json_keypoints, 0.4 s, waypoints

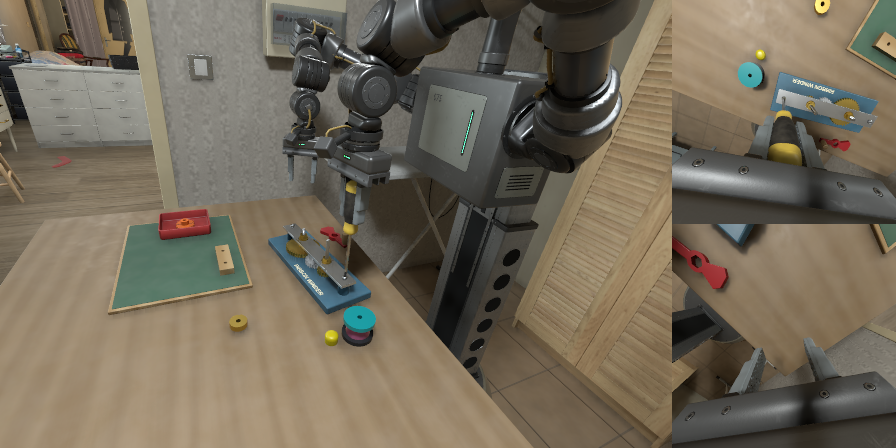R 442 -215 110, 0 0 -100, 92 -38 0, 54. L 453 207 201, 0 0 -100, 29 -96 0, 29. Base. Camera 672 700 462, -32 -82 -47, -95 32 8
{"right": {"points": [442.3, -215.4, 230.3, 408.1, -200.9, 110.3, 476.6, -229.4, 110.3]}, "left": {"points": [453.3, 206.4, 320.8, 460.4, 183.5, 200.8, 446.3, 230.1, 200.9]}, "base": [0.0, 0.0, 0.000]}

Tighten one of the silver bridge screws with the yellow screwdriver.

{"right": {"points": [443.0, -215.1, 230.0, 408.7, -200.7, 110.1, 477.2, -229.1, 110.0]}, "left": {"points": [453.3, 207.4, 327.5, 460.6, 199.9, 207.5, 446.3, 214.5, 207.5]}}
